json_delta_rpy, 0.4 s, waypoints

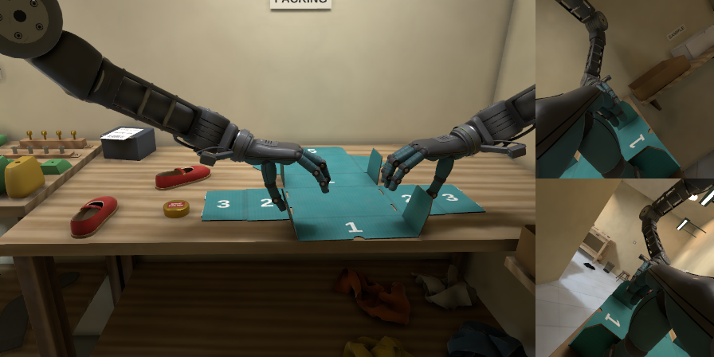R 77 -166 79, -12 47 -88, -20 85 48, 75, tips 15 1 125, 21 91 125, 4 91 125, -12 91 122. L 66 44 79, -6 -48 -88, 9 87 -48, 75, tips 15 -1 124, 21 -91 126, 4 -91 125, -12 -91 122. Base. Camera -640 119 397, 93 -1 -37, -1 -100 0

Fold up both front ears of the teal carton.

{"right": {"position": {"x": -1.3, "y": 43.5, "z": 2.4}, "rotation": {"roll": 16.7, "pitch": 4.1, "yaw": 0.5}, "grip": 0.74, "thumb": {"thumb_x": -0.5, "thumb_y": 3.4, "thumb_z": 0.3}, "index": {"index_x": -0.1, "index_y": 0.0, "index_z": -0.2}, "middle": {"middle_x": 0.0, "middle_y": -0.8, "middle_z": 0.0}, "ring": {"ring_x": 0.0, "ring_y": -0.1, "ring_z": 0.0}}, "left": {"position": {"x": 4.7, "y": -43.3, "z": 2.4}, "rotation": {"roll": -17.2, "pitch": 1.8, "yaw": -0.3}, "grip": 0.74, "thumb": {"thumb_x": 1.2, "thumb_y": -4.2, "thumb_z": 0.2}, "index": {"index_x": 0.0, "index_y": -0.1, "index_z": 0.0}, "middle": {"middle_x": 0.0, "middle_y": -0.1, "middle_z": 0.0}, "ring": {"ring_x": 0.0, "ring_y": 0.1, "ring_z": 0.0}}, "base": {"forward": 0.1, "left": 0.0, "turn_left": 0.0}}
